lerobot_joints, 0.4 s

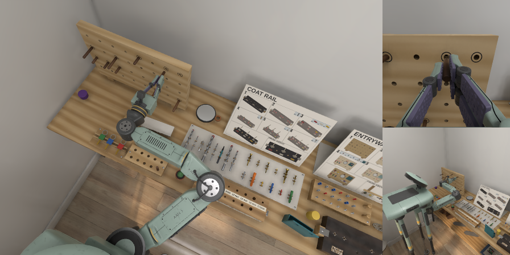R joints 35 110 -80 121 -158 86 92, 816 199 320, 100 2 0, 2 -100 0, 10. Torso joints 556. Base. Camera 358 -109 1100, 39 12 -92, 43 -90 7
{"j1.pos": 34.8, "j2.pos": 109.9, "j3.pos": -80.4, "j4.pos": 121.0, "j5.pos": -158.1, "j6.pos": 86.4, "j7.pos": 92.5, "grip.pos": 8, "t1.pos": 556.3, "forward.pos": 0.0, "left.pos": 0.0, "turn_left.pos": 0.0}

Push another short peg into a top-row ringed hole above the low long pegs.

{"j1.pos": 34.3, "j2.pos": 109.2, "j3.pos": -81.4, "j4.pos": 118.8, "j5.pos": -159.6, "j6.pos": 84.6, "j7.pos": 92.3, "grip.pos": 0, "t1.pos": 556.3, "forward.pos": 0.0, "left.pos": 0.0, "turn_left.pos": 0.0}
